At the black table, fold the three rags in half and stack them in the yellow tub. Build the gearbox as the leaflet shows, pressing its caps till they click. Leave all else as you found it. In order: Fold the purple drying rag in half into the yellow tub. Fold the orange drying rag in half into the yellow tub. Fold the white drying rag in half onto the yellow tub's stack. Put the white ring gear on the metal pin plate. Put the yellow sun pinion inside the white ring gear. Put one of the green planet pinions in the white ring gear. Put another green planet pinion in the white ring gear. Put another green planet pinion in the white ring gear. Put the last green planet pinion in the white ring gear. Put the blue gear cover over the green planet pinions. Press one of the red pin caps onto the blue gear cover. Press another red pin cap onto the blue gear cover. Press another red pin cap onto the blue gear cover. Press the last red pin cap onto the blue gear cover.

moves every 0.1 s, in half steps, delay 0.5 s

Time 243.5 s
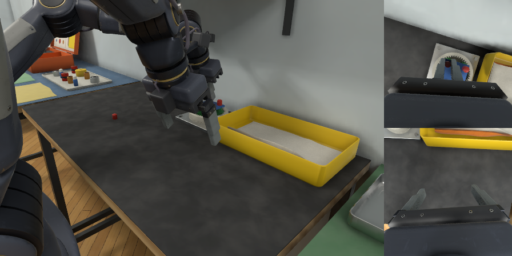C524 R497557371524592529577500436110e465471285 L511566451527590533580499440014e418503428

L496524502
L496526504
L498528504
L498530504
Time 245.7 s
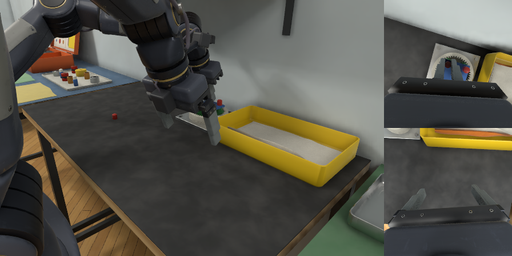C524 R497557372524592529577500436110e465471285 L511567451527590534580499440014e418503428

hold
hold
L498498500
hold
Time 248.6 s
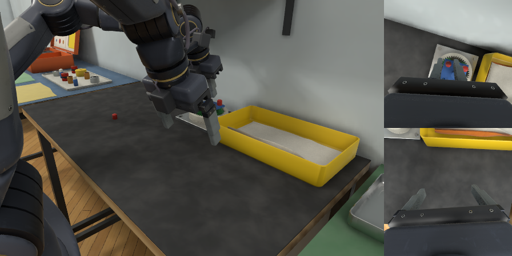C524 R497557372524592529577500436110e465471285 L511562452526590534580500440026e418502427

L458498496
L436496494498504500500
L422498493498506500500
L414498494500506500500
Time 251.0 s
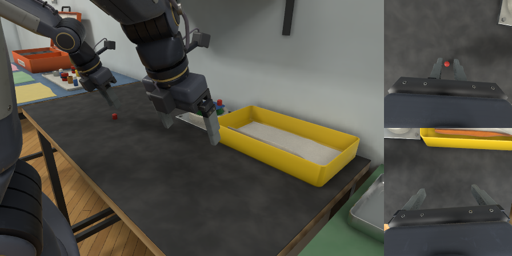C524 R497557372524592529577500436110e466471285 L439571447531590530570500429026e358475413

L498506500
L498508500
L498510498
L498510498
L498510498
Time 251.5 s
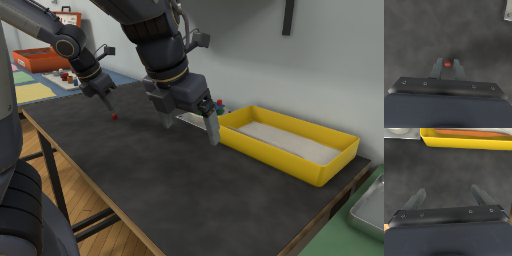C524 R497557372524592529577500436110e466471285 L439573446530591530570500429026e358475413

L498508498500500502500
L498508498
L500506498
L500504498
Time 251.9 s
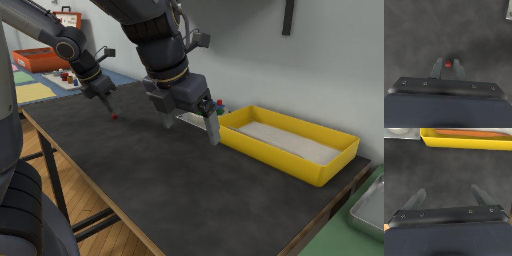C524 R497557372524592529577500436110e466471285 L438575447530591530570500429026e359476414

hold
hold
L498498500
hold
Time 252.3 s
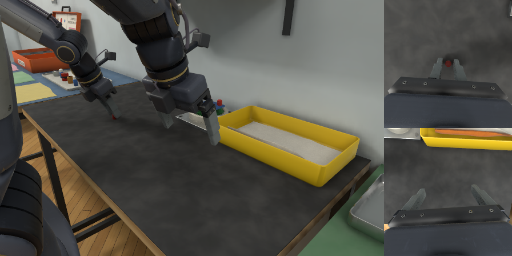C524 R497557372524592529577500436110e466471285 L438577447530591529570500429026e360477416

hold
L498498498500500500474
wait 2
L500500500
hold
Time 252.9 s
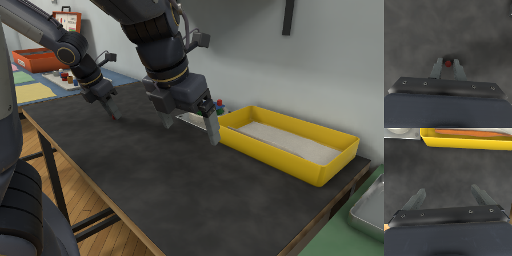C524 R497557372524592529577500436110e465471285 L438578447530591529570500429026e360477416

hold
L498498498
hold
hold
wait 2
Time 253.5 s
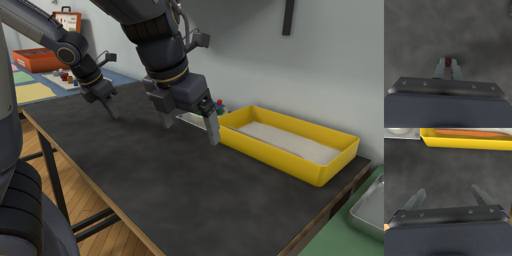C524 R497557372524592529577500436110e466471285 L438578447529591529570500429014e360477416

L502480498500502500500
L508458499500504500500
L520438498500506500500
L538434497500510498500e494500497
L561448493500514498500
L577468493500516500500
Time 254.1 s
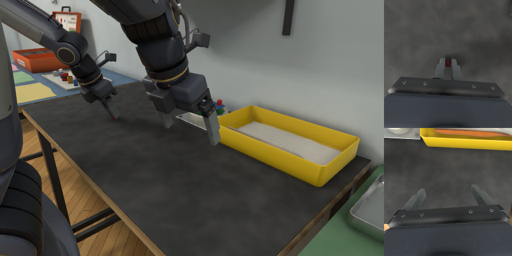C524 R497557372524592529577500436110e466471285 L438578446529591529570500429014e360476416

L587480492500518500500
L589484492500518500500
L587488492502516500500
L589488492502516498500
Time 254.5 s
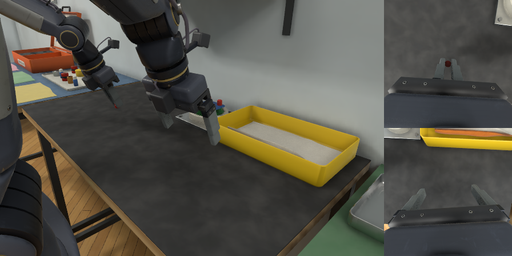C524 R497557372524592529577500436110e466471285 L443567446531591528567500426014e358476413

L589490492500516498500
L587492492500516498500
L589496492500516500500
L589498494500516500500
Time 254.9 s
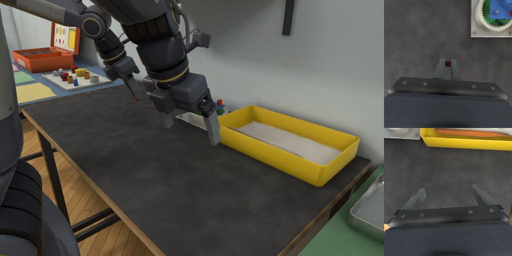C524 R497557372524592529577500436110e466471285 L460562445534591524558500418014e367480423

L587500494500516498500
L583500493500516498500
L563504494502512498500
L543506496502508498500
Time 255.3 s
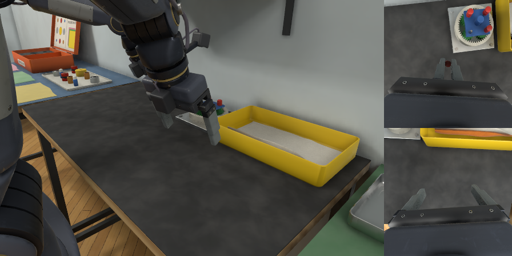C524 R497557372524592529577500436110e465471285 L479560444537591520548500412014e381487431

L518504498
L504502500
hold
L498498500
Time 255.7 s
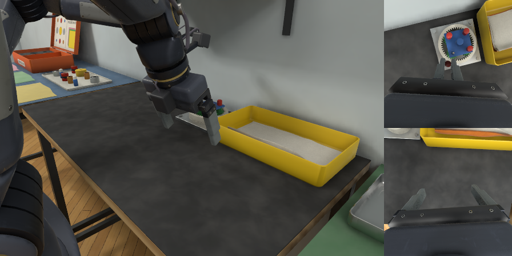C524 R497557372524592529577500436110e465471285 L497560443538591515537500407014e397495434

hold
L498500500498500500500
L498502500
L498504500
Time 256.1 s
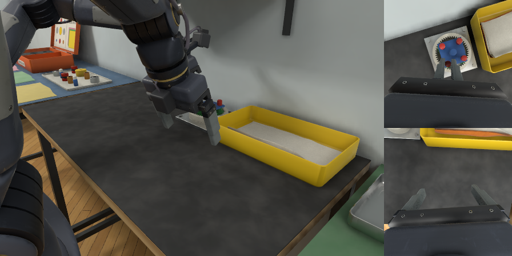C524 R497557372524592529577500436110e465471285 L503562443539591515534500406014e402498434

L498504500
L496504500
L496504500
L498504498
L500504498
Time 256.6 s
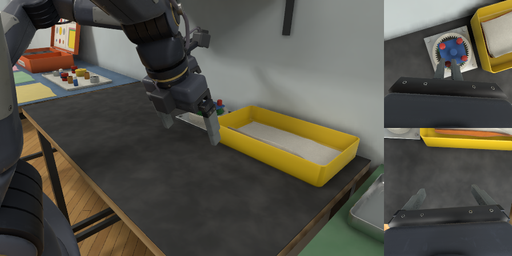C524 R497557372524592529577500436110e465471285 L503562443540591514534500406014e402498435

L500504498
L498504500
L498504500
L498504500
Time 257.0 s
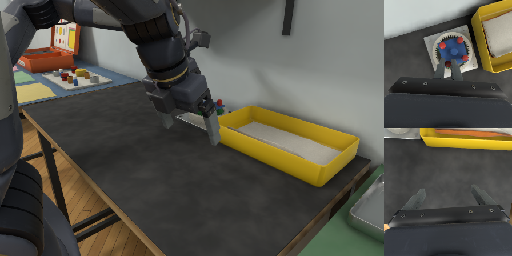C524 R497557372524592529577500436110e465471285 L503563443539591514534500406014e402498435

hold
hold
hold
L498500498
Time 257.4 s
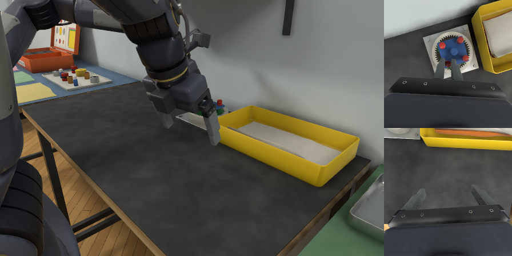C524 R497557372524592529577500436110e465471285 L503564443539591514534500406014e402499435

L498502498
L498504500
L498504500
L498506500
L498508500500500502500
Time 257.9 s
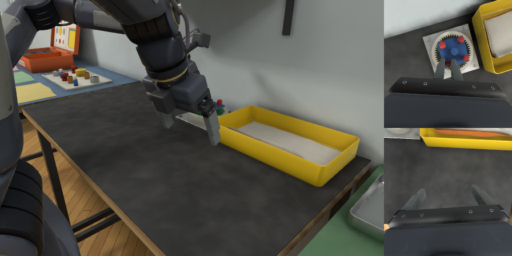C524 R497557372524592529577500436110e465471285 L503565443540591514534499406014e402499435

L498510500
L498512500
L498514500
L498516500
L498518500
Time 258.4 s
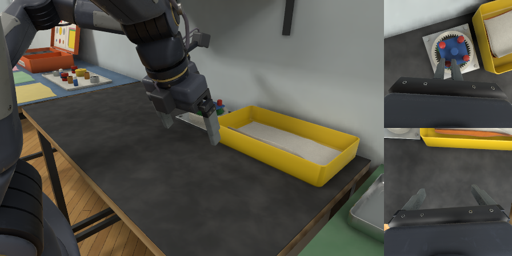C524 R497557372524592529577500436110e465471285 L503565443540591514534500406014e402499435

L498520500
L498522500
L498524500
L498526500
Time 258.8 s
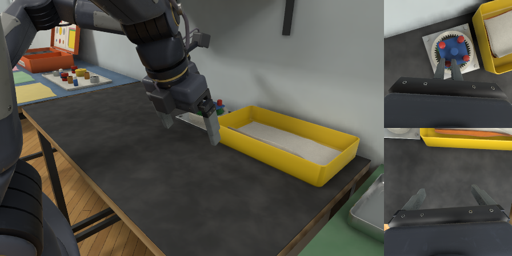C524 R497557372524592529577500436110e465471285 L503566443540591514534500406014e402499435

L498528500
L500528500
L500530500
L500530500
L500532500
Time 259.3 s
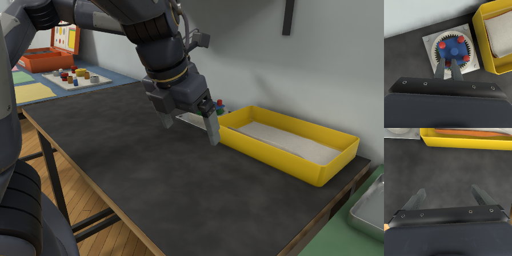C524 R497557372524592529577500436110e466471285 L503566443540590514534500406014e402499435

L500534500
L500500500500500500500
L498500500498500502500
hold
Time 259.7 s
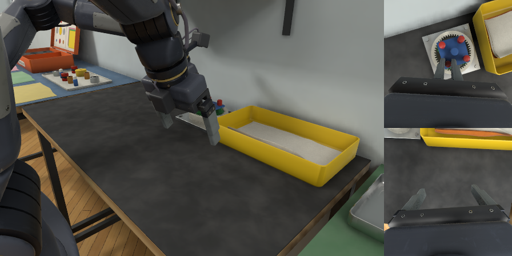C524 R497557371524592529577500436110e466471285 L503567443541590515534500406014e403499435

hold
hold
hold
L498498500500500502500
hold
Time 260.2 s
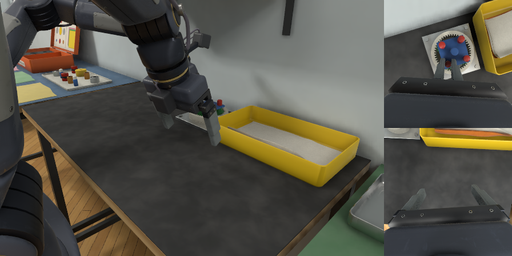C524 R497557372524593529577500436110e466471285 L503567443540591514534499406014e402499435

L498496500
L498494500
hold
hold
hold
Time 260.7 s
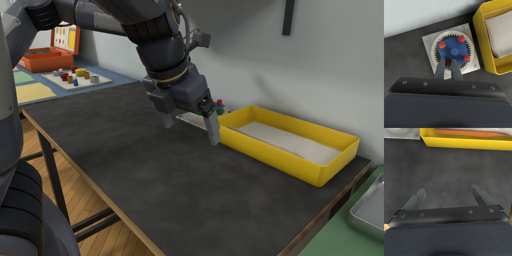C524 R497557372524592529577500436110e465471285 L503567443539591514534500406014e403499435

hold
hold
L498498500
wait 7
L498498500500500500511
hold
hold
hold
hold
hold
hold
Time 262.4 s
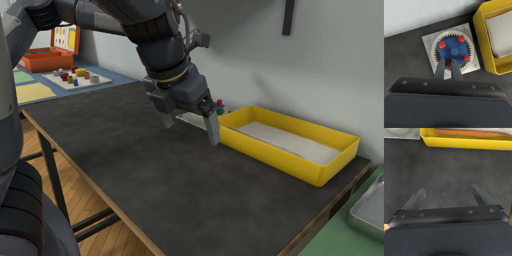C524 R497557372524592529577500436110e465471285 L503567443539591514534500406014e403499435

hold
L498498498
L498490498
L496480498
L496474500
L498474500
L500478500
L500482498
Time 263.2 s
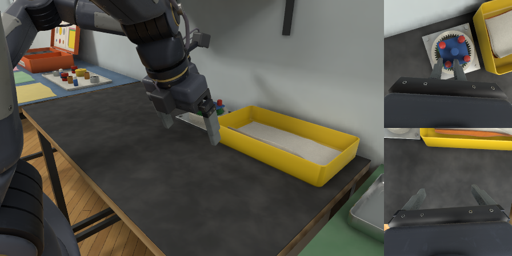C524 R497557372524592529577500436110e465471285 L503567443539591514534500406025e403499435

hold
hold
hold
hold
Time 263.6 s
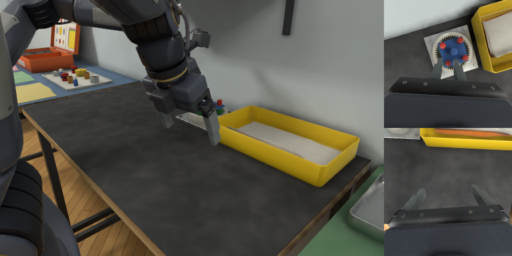C524 R497557372524592529577500436110e465471285 L503562443539591514534500406025e402498435

L494498499500500500540
L478496496500498500540
L461494490500494500540
L439490486500492502540
L425490483500490502540
L417488482500490502540
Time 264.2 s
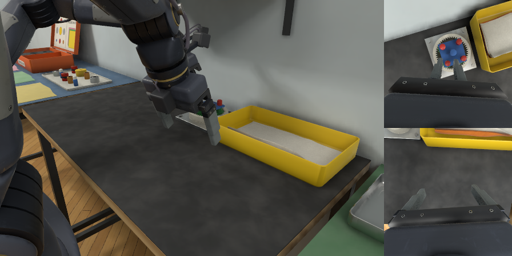C524 R497557372524592529577500436110e465471285 L503560443539591514534500406025e402498434

L415490482498488502537
L415492484498488502500
L415492484500488502500
L415494486500490502500
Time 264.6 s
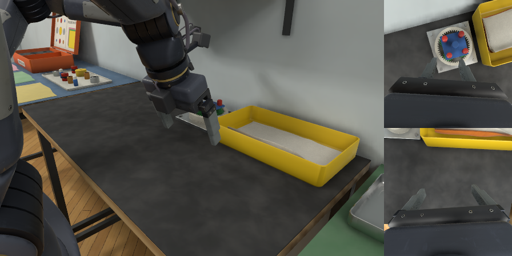C524 R497557372524592529577500436110e465471285 L496559441538591515537500407059e396493433

L415494486498490502500
L415496488498488504500
L417494488498488504500
L415496488498488504500
